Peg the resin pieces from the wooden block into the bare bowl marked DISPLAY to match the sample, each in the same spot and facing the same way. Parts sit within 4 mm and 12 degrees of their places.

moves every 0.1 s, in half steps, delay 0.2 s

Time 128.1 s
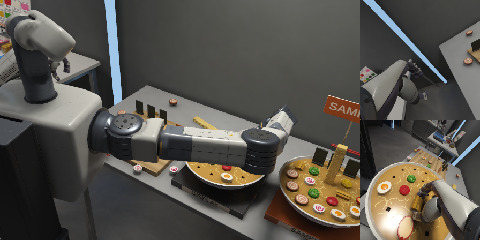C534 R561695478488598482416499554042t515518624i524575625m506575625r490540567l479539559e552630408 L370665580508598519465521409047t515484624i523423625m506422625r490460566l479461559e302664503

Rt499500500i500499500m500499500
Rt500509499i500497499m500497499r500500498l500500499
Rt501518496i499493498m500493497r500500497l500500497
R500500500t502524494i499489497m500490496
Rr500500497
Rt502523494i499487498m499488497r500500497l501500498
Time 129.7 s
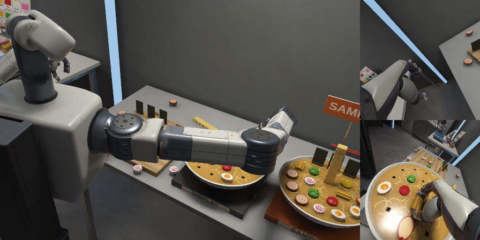C534 R561695478488598482416499554037t515521624i524572626m506572625r491541557l479540552e552630408 L370665580508598519465521409047t515484624i523423625m506422625r490460566l479461559e302664503

R456466515500506500500r500501499l500501499
R425476522500510500500
R405484529500512500500
R395492529500514500500
R393496530498516501500
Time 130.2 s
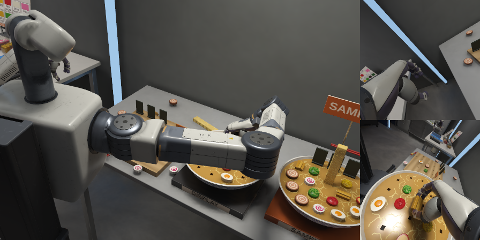C534 R550687482487598483418500558037t515521624i524572626m506572625r490542556l478542551e551629405 L370665580508598519465521409047t515484624i523423625m506422625r490460566l479461559e302664503

R392496532498518501500
R390496533501522502500
R389500531501522502500
R389504531501522502500
R392514532500522500500e505492532 Le501500502
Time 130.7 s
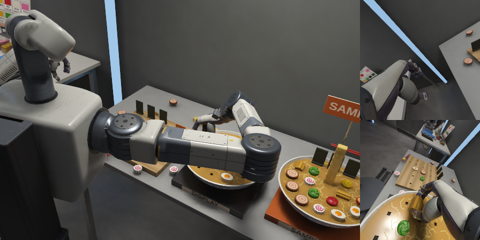C534 R522686491485598485429500570037t515521624i524572626m506572625r490542556l478542551e551629403 L370665580507598519465521409047t515484624i523423625m506422625r490460566l479461559e302664503

R397528529500522500500e505490545
R403542530500522500500e506490555
R406556527498520501500e506492567
R409564528501518502500
R413570527501516502500
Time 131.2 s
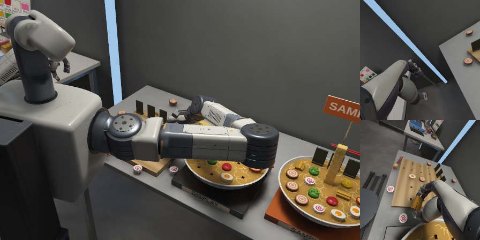C534 R495693499482598487444501583036t515521624i524572626m506572625r490542556l478542551e552628412 L370665580507598519465521409047t515484624i523423625m506422625r490460566l479461559e302664503

R424570521500514500500
R445566514500510500500
R468556508
R488544504502504499500
R498528501
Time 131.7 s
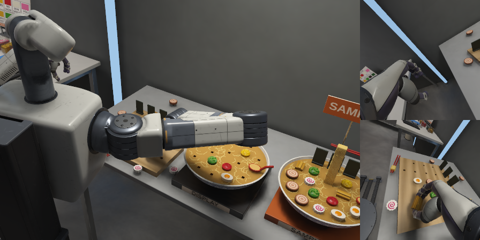C534 R476709504480597489453501588036t515521624i524572626m506572625r490542556l478542551e552630434 L370666580507598519465520409047t515484624i523423625m506422625r490460566l479461559e302664503

hold
R500504500
hold
hold
hold
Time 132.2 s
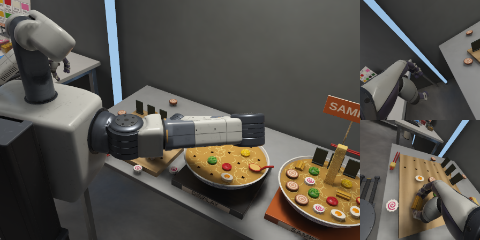C534 R475714504481598489455501589036t515521624i524572626m506572625r490542556l478542551e551633437 L370665580508598519465521409047t515484624i523423625m506422625r490460566l479461559e302664503

R500502500
R500504500
R500506500
R500506500
R500506500
R500504500
hold
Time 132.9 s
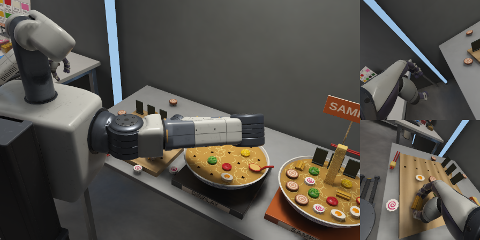C534 R475715504481598489455501589036t515521624i524572626m506572625r490542556l478542551e551634437 L370665580508598519465521409047t515484624i523423625m506422625r490460566l479461559e302664503

R500500500
hold
hold
hold
hold
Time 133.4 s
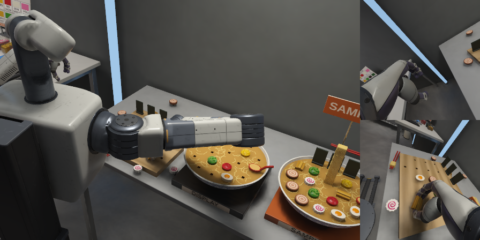C534 R475715504481598489455501589036t515521624i524572626m506572625r490542556l478542551e551634437 L370665580508598519465521409047t515484624i523423625m506422625r490460566l479461559e302664503

hold
Rt501513497i499493498m500494498
Rt500501500i500499500m500499500
Rt500498500i500502500m500502500
Rt500497500i500504500m500504500
Rt500494500i500508500m500507500r500499502l500499501
Rr500499504l500498504
Rt500497500i500504500l501497504
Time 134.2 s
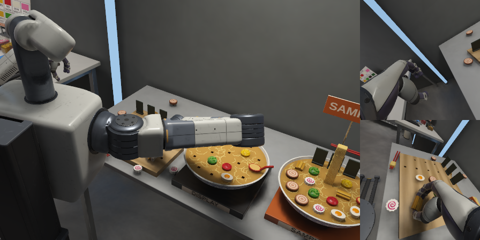C534 R475715504481598489455501589041t515518624i524574626m506574625r490542556l478542551e551634437 L370665580508598519465521409047t515484624i523423625m506422625r490460566l479461559e302664503

Ri500500499m500501500r500499507l501499505
Ri500499500r500499505
Rr500499504l500500503
R500494500r500500502l500499502
R503478500r500500502l500500502
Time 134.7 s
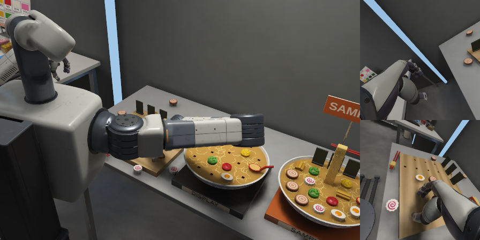C534 R475716504481598489455501589051t515514624i524580625m506580625r490540563l479540556e551634437 L370665580508598519465521409047t515484624i523423625m506422625r490460566l479461559e302664503

R505464503
R505454503
R505454503
R505458503
R504470502
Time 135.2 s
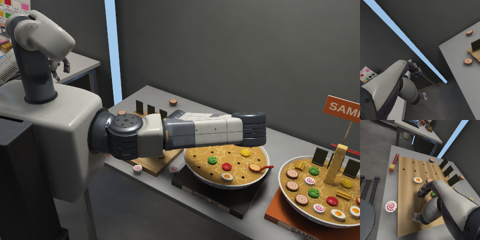C534 R476709505481598490455501589051t515514624i524579626m506580625r490540566l478539559e551631435 L370665580508598519465521409047t515484624i523423625m506422625r490460566l479461559e302664503

hold
hold
R500500500
hold
R501498502
R507480505502504499500
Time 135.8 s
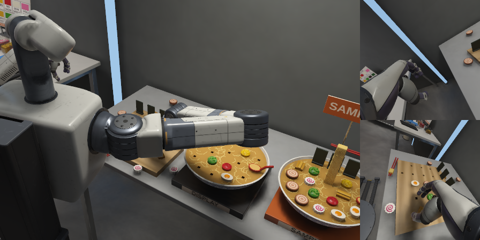C534 R477703505481598489455501589051t515514624i524579626m506580625r490540566l478539559e552629433 L370665580508598519465521409047t515484624i523423625m506422625r490460566l479461559e302664503

R516458510503508497500
R527430514505514496500
R535410518506518495500e502474465
R539400520508522494500e501472466
R542400523508522494500e502478467
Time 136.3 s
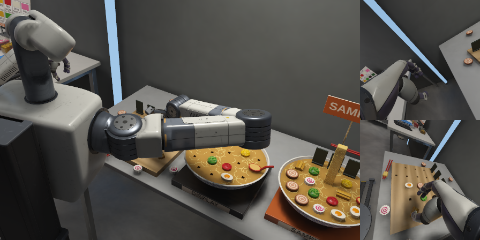C534 R481692508482598493461499592051t515514624i524579626m506580625r490540566l478539559e552627429 L370665580508598519465521409047t515484624i523423625m506422625r490460566l479461559e302664503

R548402528508524494500e500478474
R554410531509526492500
R567432538511530491500
R581458545512532490500
R593482551512534490500
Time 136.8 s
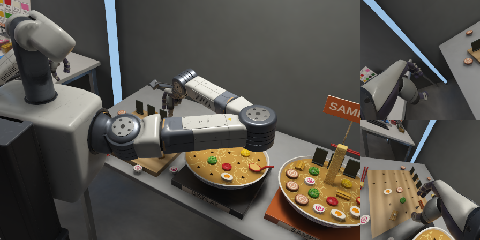C534 R494667515488599505482493598051t515514624i524579626m506580625r490540566l478539559e552621421 L370665580508598519465521409047t515484624i523423625m506422625r490460566l479461559e302664503

R595498554512534490500
R595506554511530491500
R590510550510526490500
R575510542508522491500
R556508531506516495500
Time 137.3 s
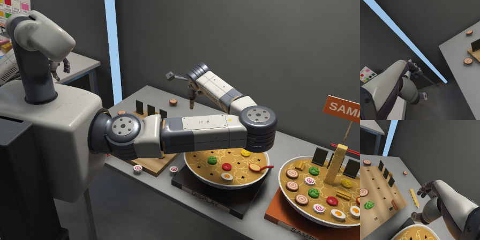C534 R518664529499599517510483598051t515514624i524579626m506580625r490540566l478539559e552621421 L370665580507598519465521409047t515484624i523423625m506422625r490460566l479461559e302664503

R530504517503508497500
hold
hold
R500500500502500499500
hold
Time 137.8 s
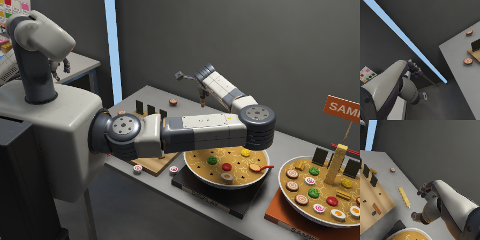C534 R528665534504598520519480596051t515514624i524579626m506580625r490540566l478539559e552621423 L370665580508598519465521409047t515484624i523423625m506422625r490460566l479461559e302664503

hold
B500500498
B500500491
B500500481
B500500469
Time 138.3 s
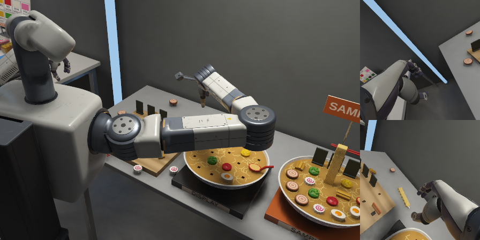C534 R529665534505598520519479596051t515514624i524579626m506580625r490540566l478539559e552622423 L371665580508598519465521409047t515484624i523423625m506422625r490460566l479461559e302664503

B500500459
B500500450
B500500443
B500500435
B500500428
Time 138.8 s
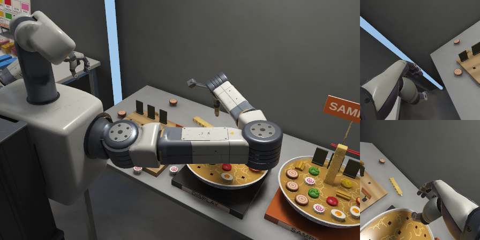C534 R544665515507598520533479592051t515514624i524579626m506580625r490540566l478539559e552622405 L395665584510598518451520415047t515484624i523423625m506422625r490460566l479461559e314664516

B500500425
B500500422
B500500420
B500500422
B500500423
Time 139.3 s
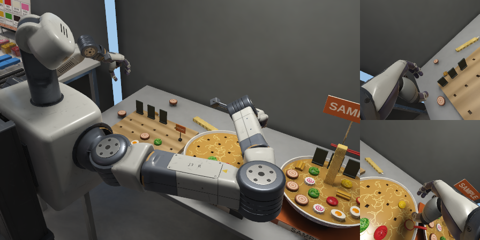C534 R566665474513598517557479579051t515514624i524579626m506580625r490540566l478539559e543622367 L441665581515598514430520432047t515484624i523423625m506422625r490460566l479461559e344664538

B500500427
B500500432
B500500437
B500500445
B500500454
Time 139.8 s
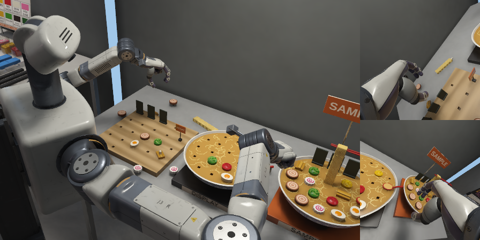C534 R575665432516598513575479562051t515514624i524579626m506580625r490540566l478539559e523622331 L481665568518598510415520452047t515484624i523423625m506422625r490460566l479461559e380664551

B500500464
B500500473
B500500484
hold
hold
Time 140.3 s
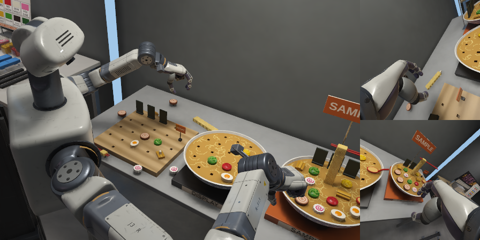C534 R575665404518598510585479549051t515514624i524579626m506580625r490540566l478539559e508622314 L505665553519598507408520467047t515484624i523423625m506422625r490460566l479461559e402664554

L493498488500508500500t500501500i500498500m500499500 B500500500
L484496471501516502500
L478492454503524503500
L472492443502532506500
L470494442502536506500
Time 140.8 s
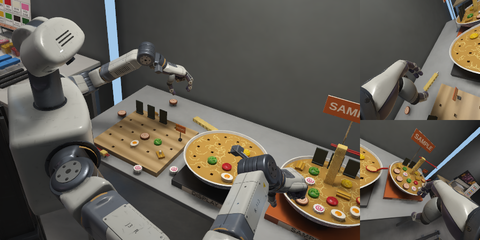C534 R575665404518598510585479549051t515514624i524579626m506580625r490540566l478539559e506622313 L504665549519598506405520474048t515485624i523421625m506421625r490460566l479461559e402664555

L473496445502538506500
L477496449501538504500
L478498454501536504500
L477500456502536506500
L479502458502538506500
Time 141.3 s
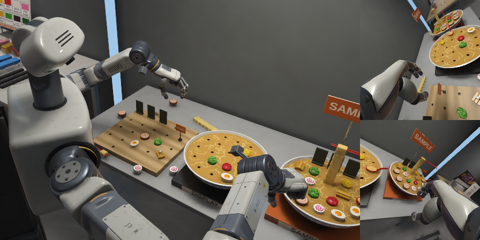C534 R575665404518598510585479549051t515514624i524579626m506580625r490540566l478539559e506622313 L497663534516599503402516507049t515485624i523421625m506421625r490460566l479461559e398661555

L481510461501538504500
L484520464501536504500
L485532469502536506500
L487540472502536506500
L490548475502536506500
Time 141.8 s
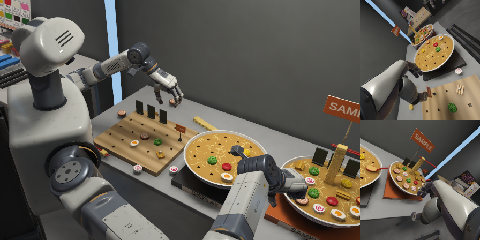C534 R575665403518598510585479549051t515514624i524579626m506580625r490540566l478539559e506622313 L492666524512599501409511539049t515485624i523421625m506421625r490460566l479461559e396661555

L490552475502536506500
L488558476502538506500
L489558478501538504500
L491562479502536506500
L491562479502536506500
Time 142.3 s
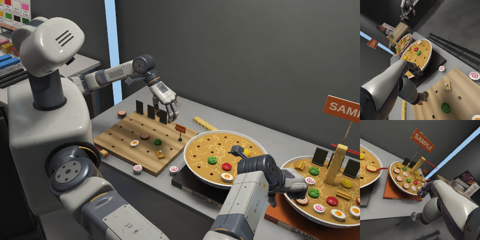C534 R575665403518598510585479549051t515514624i524579626m506580625r490540566l478539559e506622313 L488680517507600500426506567049t515485624i523421625m506421625r490460566l479461559e397665554

L491566479502536506500
L491564479502536506500
L491564479502536506500
L492562481503534503500
L494558487501524502500
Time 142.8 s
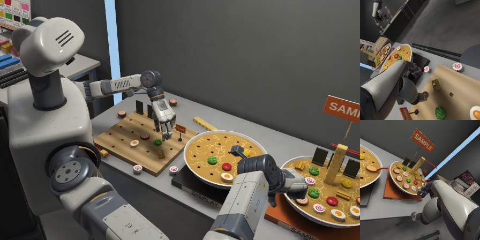C534 R575665404518598510585479549051t515514624i524579626m506580625r490540566l478539559e506622313 L486696512502600500452501588049t515485624i523421625m506421625r490460566l479461559e400672550

L496550493501512502500
L499530498
hold
hold
hold
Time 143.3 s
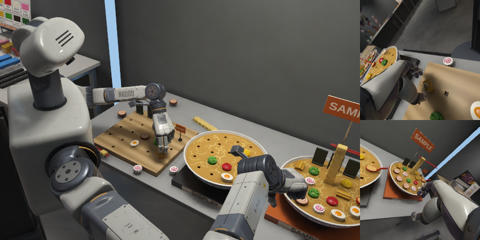C534 R575665404518598510585479549051t515514624i524579626m506580625r490540566l478539559e506622313 L485708509500600501466499594049t515485624i523421625m506421625r490460566l479461559e402676548

hold
L500516500
L503532500500502500500
L503540500
L500534500
L500532500
L500526500
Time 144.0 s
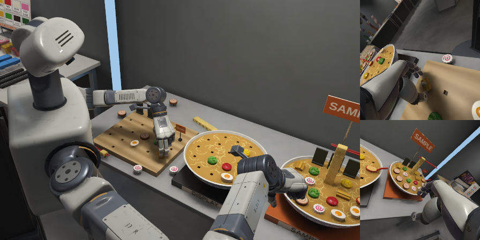C534 R575665404518598510585479549051t515514624i524579626m506580625r490540566l478539559e506622313 L485713509501600501466499594049t515485624i523421625m506421625r490460566l479461559e401678547

L500516500
hold
hold
hold
R488500510505498493500t500505500i500495500m500495500 Lt500495500i500505500m500505500
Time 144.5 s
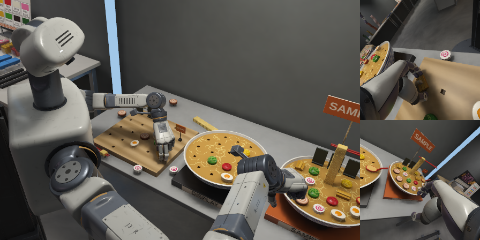C534 R575665404518598510585479549051t515514624i524579626m506580625r490540566l478539559e506622313 L485719509501600501466499594049t515485624i523421625m506421625r490460566l479461559e401680545

R475500520510494487500
R462500529516492482500t500505500i500495500m500495500
R451500535519492476500t500502500m500499500 Lt500496500i500504500m500505500
R446500541523490474500t501509499i499495499m500496499r500500499l501500499 Lt500501500i500504500
R443502544523488474500t500503500i500497500m500498500r499500500l501500500 Lt500500501i500499500m501500500
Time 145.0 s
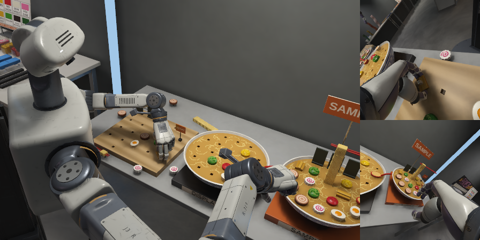C534 R569665408528594519580466550041t515518624i524574626m506575625r490540566l478539559e504624311 L485719509501600501466499594041t515481624i524425625m506426625r490460566l479461559e401680545

R444502545521488472500t500509499i500495499m500494499r500500498l500500499 Lt501491499i500502500m500502499r500500499l500500499
R446502544523488471500t499497500i500502500m500501500r500500501l500500501 Lt502480496i499506499m500506498r500500497l500500497
R444502545524488473500 Lt502476494i499511498m500510497l501500497
R446502544524488473500r500500501 L500498500t501479495r500500497
R446500544523488471500 L500482500t501478494i499514497m500513496r500500497l501499497
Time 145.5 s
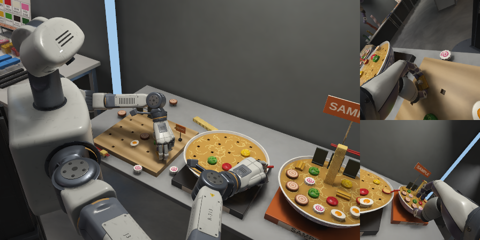C534 R557665419545581538565441548030t515525624i524570625m506570625r490540565l478539558e502629308 L485719509501600501466499594038t515479624i524426625m506427625r490460565l479461558e401679545

R447502546523488471500e528524528 L502464499498500501500m499513496
R445502547523488471500 L506446498494498508500i499513497r500500497
R447502546524488473500 L513434494489494514500r500500497l500500498
R447502546524488473500 L520422489482492520500
R447502546523488471500 L524418485479492525500
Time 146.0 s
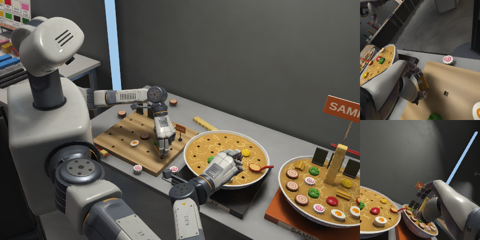C534 R541664433558555560540417538038t515521624i523573625m506574625r490540566l479539560e508636314 L486710509497600498465501594037t515479624i524427625m506427625r490460560l479460554e403678547

R447504546523488471500 L527418486477492529500t502477494r500499498l500499498
R450504546523488471500e532550564 L527418486476490530500
R448504547523488471500 L527418486474490529500
R448502547524488473500 L526418487476490527500r499499499l500499499
R452504549523490474500 L527422486479492528500
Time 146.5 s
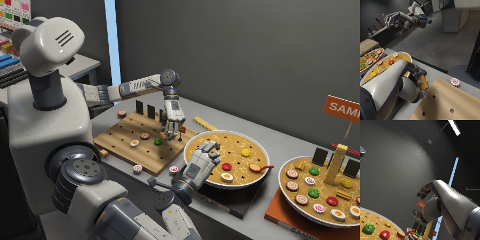C534 R528664446562525575514403521038t515521624i523573625m506574625r490540566l479539560e516649327 L491688505475594478456510589037t515479624i524428625m506427625r490459557l479459551e418675547

R461502550521490475500e520542572 L527426486477492529500
R485502548513494484500 L529434482476490527500r500498499
R508500542505496493500 L530442483476490527500
R513500526 L532452479476490527500
R506500508 L535462477477490529500
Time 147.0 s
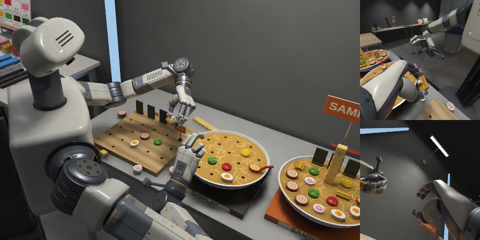C534 R519664459558501581494400505038t515521624i523573625m506574625r490540566l479539560e521661344 L498669500456578456446516583037t515479624i524428625m506428625r490458556l478458551e433670544

L537478473477490529500
L538492471476490527500
L541502472476490527500
L543506470476492527500
L545508466476492527500
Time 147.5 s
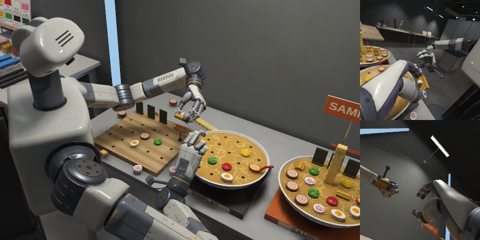C534 R520663461558500582493400505038t515521624i523573625m506574625r490540566l479539560e522661347 L506661493444557439436517575037t515479624i524428625m506428625r490457556l478458550e443670539

R500500500 L547508462476490527500
L548510461477490529500
L549510462479490528500
L551512461477490526500
L550510460479490525500
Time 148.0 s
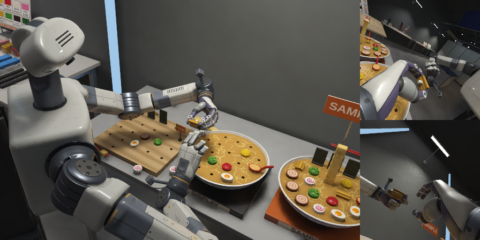C534 R520663461558501582493400505038t515521624i523573625m506574625r490540566l479539560e522661347 L519662483439523424425514565037t515479624i524428625m506428625r490457556l478458550e451674529

L541510464484492521500
L531508475489494514500
L516504487494496508500t503477494
hold
hold
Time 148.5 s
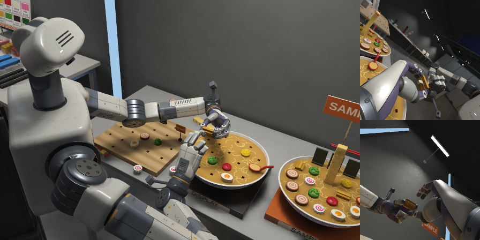C534 R521663461558501582493400505038t515521624i523573625m506574625r490540566l479539560e522661347 L529663474442500419419509558037t515479624i524428625m506428625r490457556l478458550e457677520

hold
hold
R510496512
R517494525
R521494532500498503500
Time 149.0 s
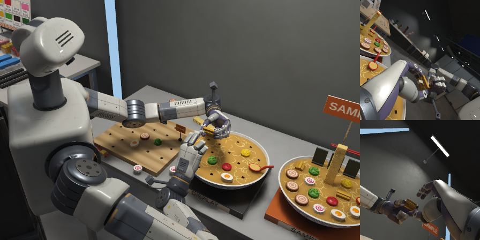C534 R520663461558501582493400505038t515521624i523573625m506574625r490540566l479539560e522661347 L529663474442500418419509557037t516479624i524428625m506428625r490457556l478458550e457677519

R518496529
R516498526
R515500521
R514500520e508494519
R512502518
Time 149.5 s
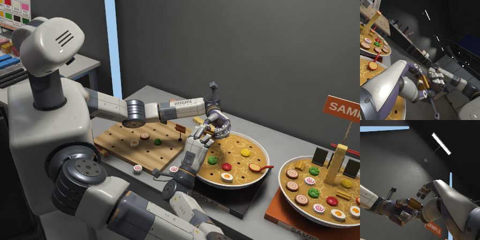C534 R525662468557501582495400505038t515521624i523573625m506574625r490540566l479539560e524661352 L529663474442500418419509557037t516479624i524428625m506428625r490457556l478458550e457677519

R507500512
hold
hold
hold
hold
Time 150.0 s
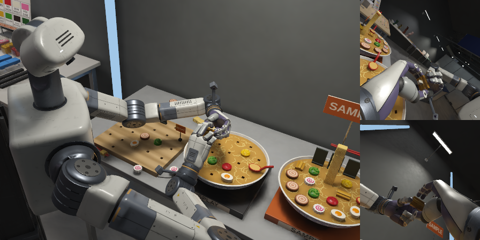C534 R528662471557501582495400505038t515521624i523573625m506574625r490540566l479539560e525660355 L529663474442500418419509557037t516479624i524428625m506428625r490457556l478458550e457677519

Rt500504500i500496500m500496500
hold
Rt500504500i500496500m500496500
Rt500503500i500496500m500496500
Rt500503500i500496500m500496500
Rt500503500i500496500m500496500
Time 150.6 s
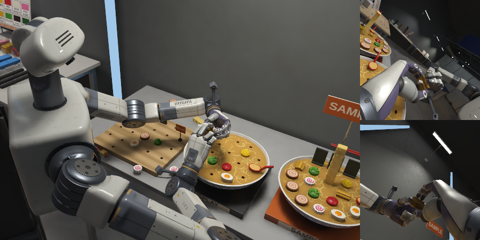C534 R528662471557501582495400505031t515524624i523569625m506570625r490540566l479539560e525660355 L529663474442500418419509557037t516479624i524428625m506428625r490457556l478458550e457677519

Rt500499500i500496500m500496500
Ri501500500m501500500
Rt501508498i500497499m500497499r500500499l500500499
R500502500t502518496i499494498m500494498r500500497l500500497
Rt502523494i498489497m499490496l501500497
Rr500500497
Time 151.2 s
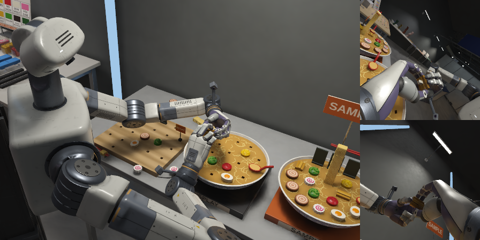C534 R528662471557501582495400505026t515525624i524566625m506566625r490540566l479539559e525660355 L529663474442500418419509557037t516479624i524428625m506428625r490457556l478458550e457677519

Rt502521494i499488497m500488496r500500497l501501498
Rl500500498
Rr500500497l500500498
Ri498488496m499489495r500500497l500500498
hold
Rr500501497l500501498
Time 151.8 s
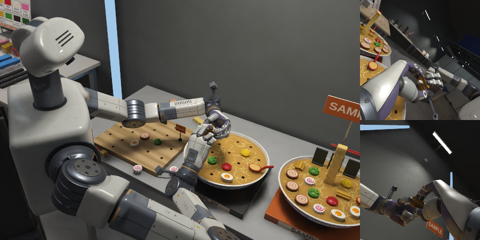C534 R528662471557501582495400505023t515527624i524565625m507565625r490540561l479540555e525661355 L529663474442500418419509557037t515479624i524428625m506428625r490457556l478458550e457677519

hold
R500500500
Rt502522493i499489497r500501499l500501498
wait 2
Rr499501499 Lt500488498i499506499m500506499
Lt501500500i500500501m500501500
Lt500502500i500498500m500498500
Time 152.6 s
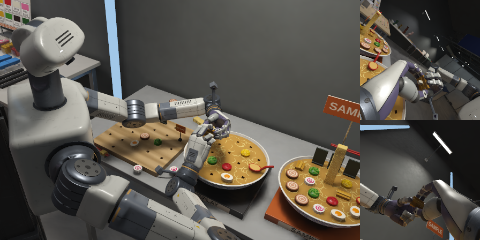C534 R528662471557501582495400505023t515527624i524565625m506565625r490542556l478542551e525660355 L529663474442500418419509557037t515480624i524427625m506427625r490457556l478458550e457677519

Lt500504500i500496500m500496500
Lt500507500i500493500m500493500r500501502l500501501
Lr500504503l500501503
Lt500504500r500501505l501502506
Lt500501500r500501504l500500504
Lt500499500r500499505l500501503
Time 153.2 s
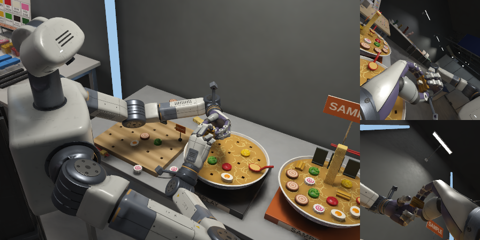C534 R528663471557502582495400505023t515527624i524565625m506565625r490542556l478542551e525660355 L529663474442500418419509557052t515487624i524420626m506420625r490459558l478460552e457677519

Lr500501505l500500502
hold
Lr500500502l501500502
L508500509r500500501
L520500528r500500501l500500502
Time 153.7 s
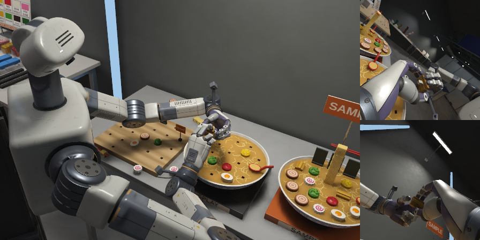C534 R528662471557501582495400505023t515527624i524565625m506565625r490542556l478542551e525661355 L529663474442500418419509557052t515487624i524420626m506420625r490460565l478460557e457677519

L529500548502500499500
L531500563509496498500
R506498501497500503500 L519498567516490497500
R515494503489500506500 L498496564525486495500e476474550
R527490504483500511500 L483496558531482493500e451494563
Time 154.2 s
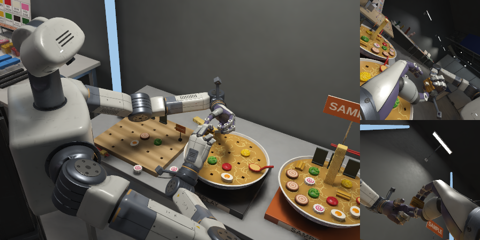C534 R528663471557502582495400506023t515527624i524565625m506565625r490542556l478542551e525661355 L535663485444503417417507556052t515487624i524420626m506420625r490460566l478460559e463669519

R536488507477500516500 L475496551532480492500e442502562
R542488507472502520500 L474498547531480493500
R545486507469502522500 L474496547532480495500
R541490506469500522500 L474498547532480495500
R536490507469500522500 L477496547533480493500
